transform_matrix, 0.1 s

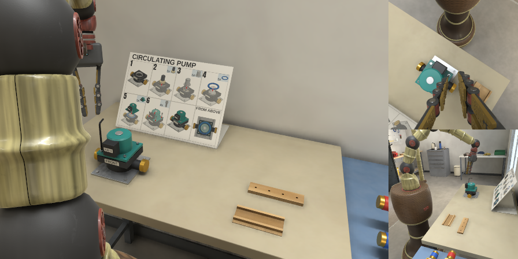R 422 437 219, -16 -19 -97, -79 62 1, 22. Base. Camera -78 -266 618, 72 49 -49, 58 -81 4
matrix: -0.598 -0.785 -0.162 0.422 -0.762 0.619 -0.191 0.437 0.250 0.009 -0.968 0.219; gripper: 0.022
base: 0.000 0.000 0.000

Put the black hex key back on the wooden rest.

matrix: -0.388 -0.902 -0.191 0.410 -0.823 0.432 -0.369 0.449 0.415 0.015 -0.910 0.212
